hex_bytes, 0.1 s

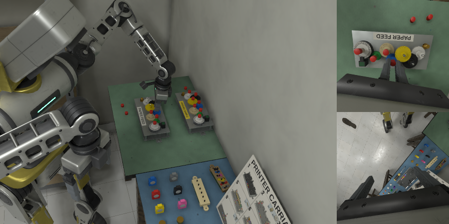R -151 693 470, 0 100 0, 47 0 88, 110. L -1 1050 1091, -16 99 -1, -8 0 100, 14. Base. Camera 1129, 3 70 71, 100 -5 0

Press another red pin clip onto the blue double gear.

800800800800800800000800800800800800800FFF800800800
